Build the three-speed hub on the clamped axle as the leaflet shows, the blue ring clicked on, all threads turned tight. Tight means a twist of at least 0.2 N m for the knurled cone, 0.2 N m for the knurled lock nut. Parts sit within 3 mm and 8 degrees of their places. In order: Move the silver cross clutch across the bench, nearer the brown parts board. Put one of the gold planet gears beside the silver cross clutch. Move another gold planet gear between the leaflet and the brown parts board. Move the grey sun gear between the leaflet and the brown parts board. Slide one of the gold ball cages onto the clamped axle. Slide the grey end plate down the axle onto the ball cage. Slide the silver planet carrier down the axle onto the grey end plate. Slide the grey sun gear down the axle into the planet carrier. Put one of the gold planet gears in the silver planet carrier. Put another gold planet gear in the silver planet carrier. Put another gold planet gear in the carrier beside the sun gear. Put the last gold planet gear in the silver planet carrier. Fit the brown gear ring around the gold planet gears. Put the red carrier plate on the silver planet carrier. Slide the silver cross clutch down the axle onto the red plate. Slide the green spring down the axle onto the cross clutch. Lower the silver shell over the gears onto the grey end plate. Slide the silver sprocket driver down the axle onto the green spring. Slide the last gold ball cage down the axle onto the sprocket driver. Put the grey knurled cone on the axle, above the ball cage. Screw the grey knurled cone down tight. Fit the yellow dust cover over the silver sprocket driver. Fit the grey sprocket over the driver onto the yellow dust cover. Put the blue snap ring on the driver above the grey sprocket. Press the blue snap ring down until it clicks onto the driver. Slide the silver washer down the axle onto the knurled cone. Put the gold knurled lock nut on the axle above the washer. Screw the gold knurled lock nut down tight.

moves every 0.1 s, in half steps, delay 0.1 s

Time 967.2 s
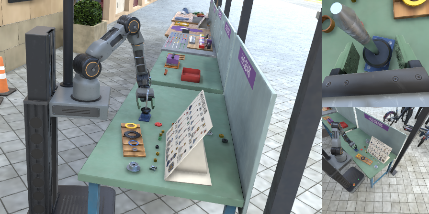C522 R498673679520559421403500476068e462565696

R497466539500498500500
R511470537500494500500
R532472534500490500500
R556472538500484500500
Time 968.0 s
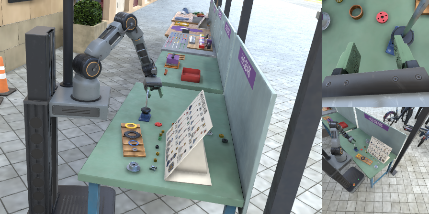C522 R516661694534559427409500458063e462564695

R612490477500468500500
R609494468500466500500
R608496462500466500500
R606498458501464498500
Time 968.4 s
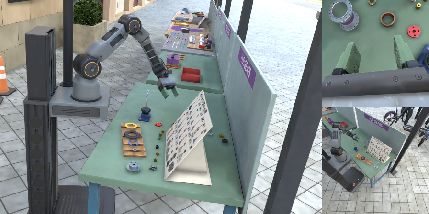C522 R539659690549559436421499439063e469566689

R604500454501464498500
R600502452500464500500
R600504449500464500500
R597508445500466500500
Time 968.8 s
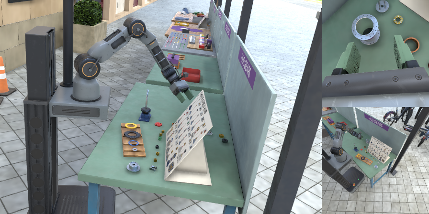C522 R561659681563559450438500421063e476569680

R592514439501466498500
R584518433501466498500
R570526429500468500500
R550534425500472500500
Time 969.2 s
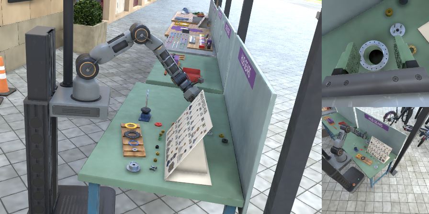C522 R579661668574559467459500409063e483574670

R534540429500476500500
R518540435502480501500
R511540445502484501500
R508540457500486500500
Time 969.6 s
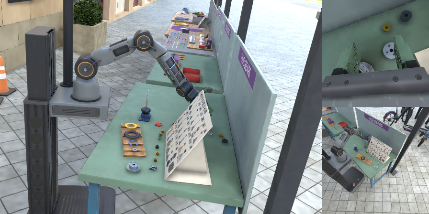C522 R586669654578559479474500403063e488580660

R506536470501490498500
R502532482
R501522491500498500500
R501510498
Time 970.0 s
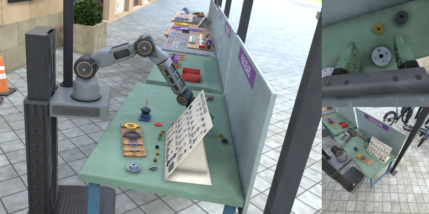C522 R587677648579559484479501402063e490585656

hold
hold
R498514499
R498526496498500499500
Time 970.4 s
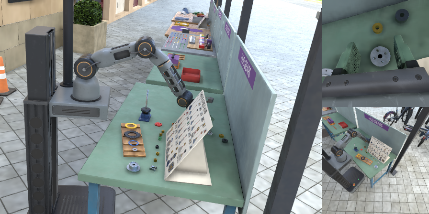C522 R587678648579559484480500402063e490586656

R498538496
R498540499
R500534500
R500524500
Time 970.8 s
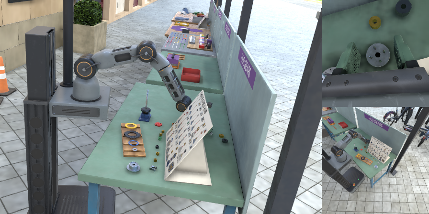C522 R587686648579559483480499402063e493591656

R500512500
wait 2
R500500500500500500494
hold
R500500500500500500494
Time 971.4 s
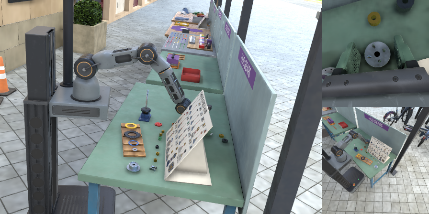C522 R587688648579559483480499402063e493593656

hold
R500500500500500500494
hold
R500500500500500500494
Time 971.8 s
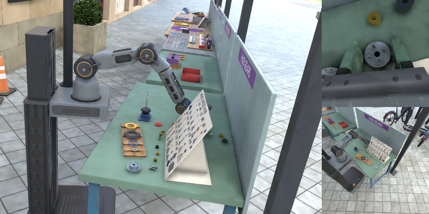C522 R587688648579559483480499402053e493593656

hold
R500500500500500500494
hold
R500500500500500500494
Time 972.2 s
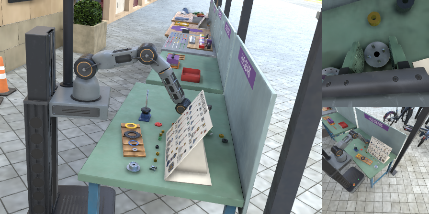C522 R587688648579559483480499402047e493593656

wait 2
R497480501
R493460503
R484438509
R470428516500504500500
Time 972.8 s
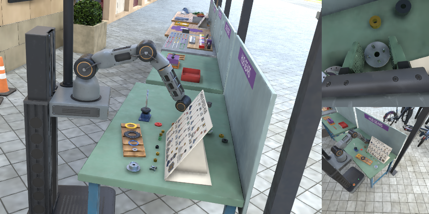C522 R585680648579559483480499402047e491586657

R450422527500510500500
R432426536500516500500
R421436541500524500500
R416448542500530500500
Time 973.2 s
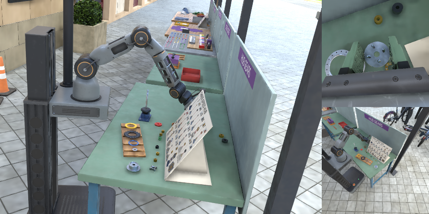C522 R572665655577558475469500405047e481570662

R415458539500536500500
R420466535499538502500
R428472531499540502500
R435474528500540500500
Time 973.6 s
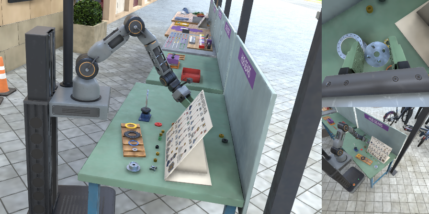C522 R556657662568558456446500416047e471561671

R439478526500540500500
R442480526500540500500
R444482525501540503500
R445482523501540503500
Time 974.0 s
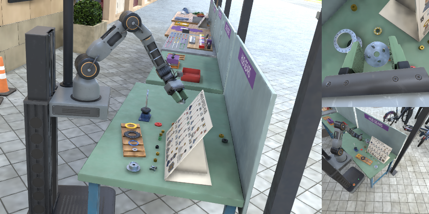C522 R544653668554559439425500434047e466558677

R448482523500540500500
R448482523500540500500
R450484524500540500500
R451484522500540500500
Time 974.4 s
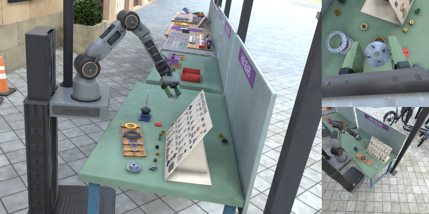C522 R533649672535559427410500457047e464558681

R451486522500540500500
R451486522500540500500
R449486521499540502500
R451486522499540502500
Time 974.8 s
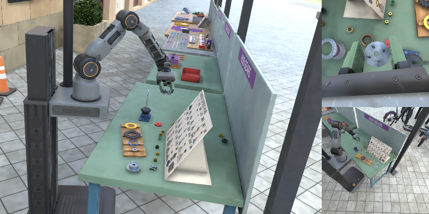C522 R522646677513559420401500484047e463559684

R451486522500540500500
R451486522500540500500
R448486523500540500500
R448486523500538500500
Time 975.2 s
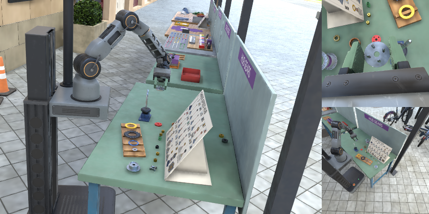C522 R512643681490559420401500513047e463559686

R449488521500536500500
R454492517500532500500
R463496511499524502500
R472500505499514502500
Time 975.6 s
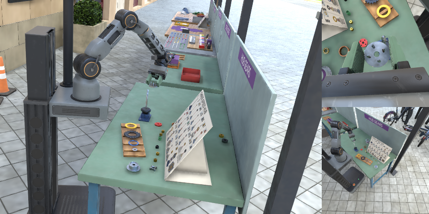C522 R503641685473559424406500533047e462559686

R484502502500506500500
hold
hold
hold
R494500484
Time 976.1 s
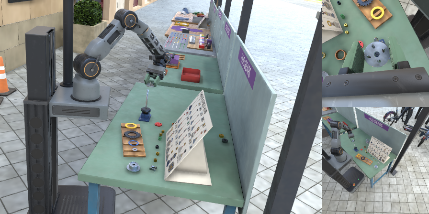C522 R500641685470559425407500537047e461558686

R488502468
R485504458500502500500
R487508462
R491514477
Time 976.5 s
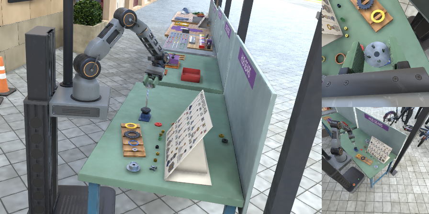C522 R498642679469558425407500538047e460556682

R495518489
R498520496
R500526500
R500540500
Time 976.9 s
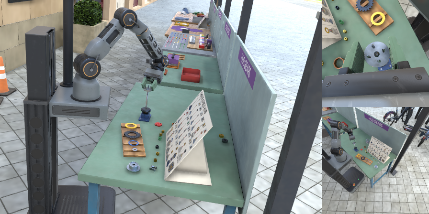C522 R497646676469558425407500538047e462557683

R500556500501500498500
R500572500
R500582500
R502578501
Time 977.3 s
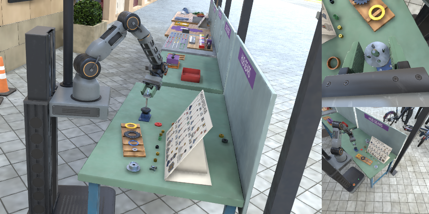C522 R497659676470559425407500538047e468564687

R502566501
R500546500
R500530500
R500514500
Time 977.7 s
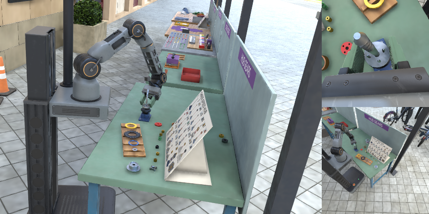C522 R497671677470559425407500538047e473571690

hold
hold
R500498500500500500512
hold
R500500500
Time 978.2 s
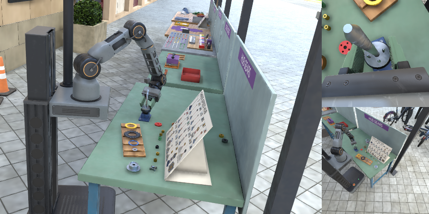C522 R497672677470559425407500538047e473571690

hold
hold
hold
R502498501
R505488511
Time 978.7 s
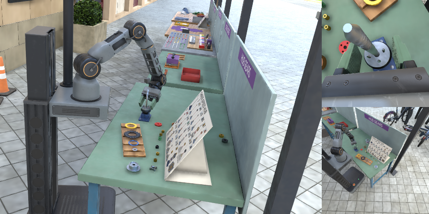C522 R497672677470559425407500538059e473571690

R510476524500500500494
R513466535
R517464538500500500494
R523468530502498501500
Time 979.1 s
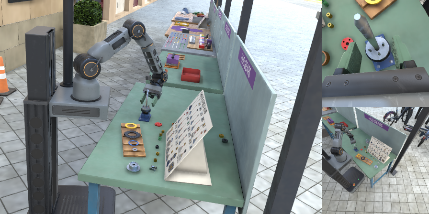C522 R499667682470559425407500538059e471570691

R532474517502496501500
R545476501500494500494
R558478489501494498500
R562484472503494499494
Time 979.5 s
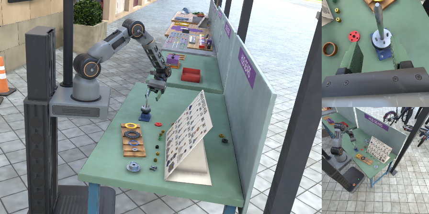C522 R507661685472559425406500535053e472571690

R562488455503492499500
R552494431504490498494
R541500412504488498500
R523510398504486498494
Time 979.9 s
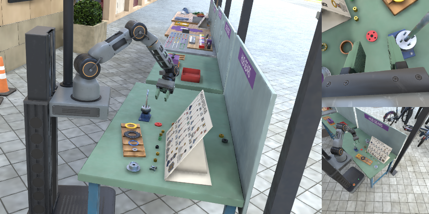C522 R519659674477562425404500529042e475570683

R510516393504484498500
R501520392504484498493
R495522393506486499500
R491524392506486499500
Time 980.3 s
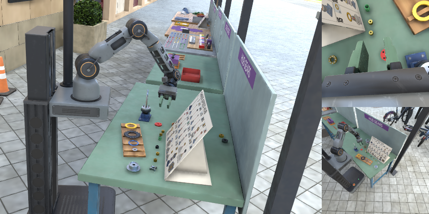C522 R522662654484564425402500520029e476567675

R488524393506484499500
R487524395506484499500
R487526395504486501500
R487526395503486499500
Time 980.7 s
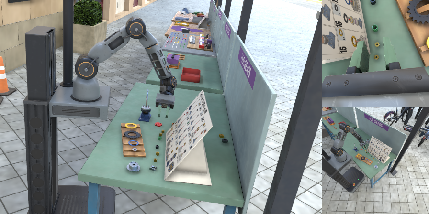C522 R520668629493567426400500509029e476564660

R487528395503486499500
R486530396506488499500
R486532399506488499500
R488532410503490499500
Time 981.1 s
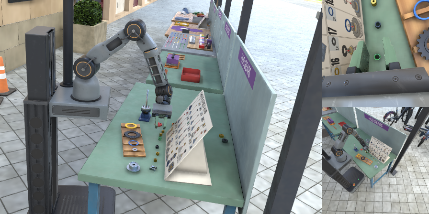C522 R518674607500570428400500500029e476565647

R490532426503492499500
R492530448
R494526469500498500500
R499516487
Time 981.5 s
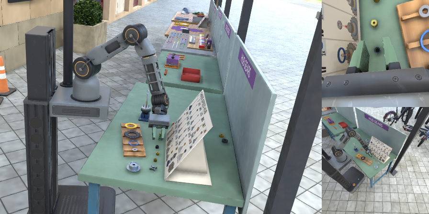C522 R516680593503571430400500495029e478569639

hold
hold
hold
R502510501500498500500
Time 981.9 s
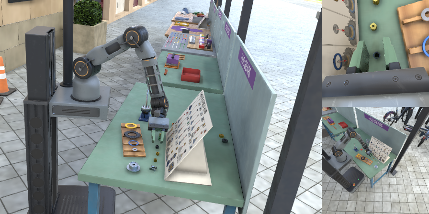C522 R516682592504571429400500495029e478570638

R503520502
R503524502
R503518502
R502510501
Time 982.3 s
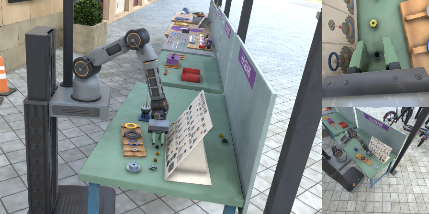C522 R516686593504571429400499494029e480573638

hold
hold
R500500500501500498495
hold
hold
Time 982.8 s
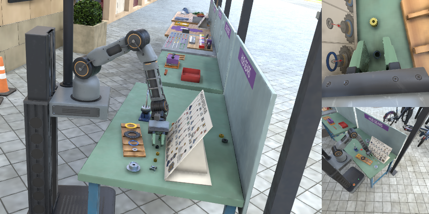C522 R516686593505571430400500494024e480573638

R500500500500500500495
hold
R500500500500500500495
hold
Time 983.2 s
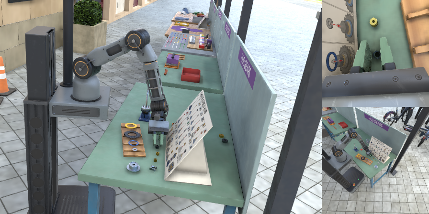C522 R516686593505571430400500494014e480573638

R500500500500500500495
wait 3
R500500500500500500496
hold
hold
R498484503
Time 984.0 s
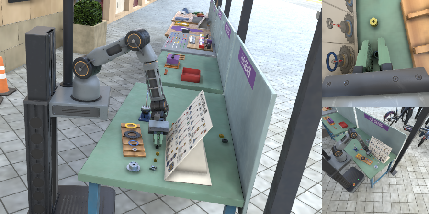C522 R516686593505571430400500494013e480573638

R498464511
R495446525500506500500
R492438543499514502500
R489434563499522502500
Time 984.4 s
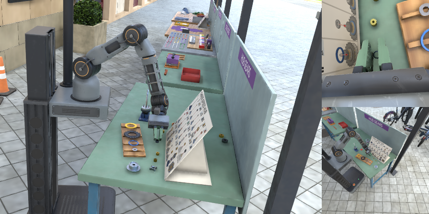C522 R515676598502571429400500498013e476566643

R486432578500526500500
R485436586500530500500
R483440590500532500500
R483446593502534501500
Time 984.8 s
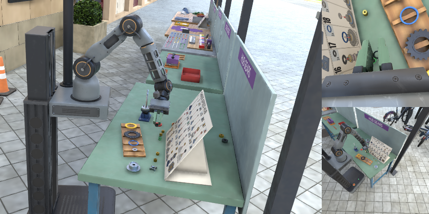C522 R512663615488571430402501518013e470558653

R482448594502536501500
R483450597500536500500
R483454600500536500500
R485458601502536501500
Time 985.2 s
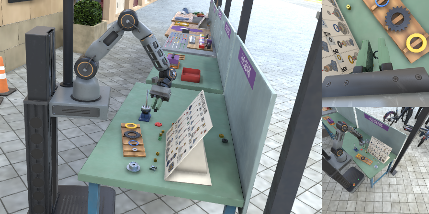C522 R508652635471571436409501542013e465555661

R484460603501536503500
R483464604499534502500
R483468604500534500500
R483470604500532500500
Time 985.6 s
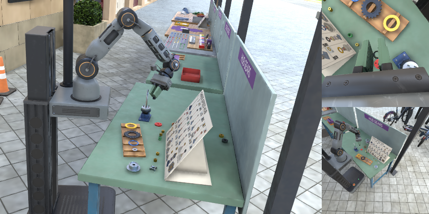C522 R505645656456571444422501562013e464554668

R484474603500530500500
R484480595502526501500
R483486583502522501500
R482494558500514500500
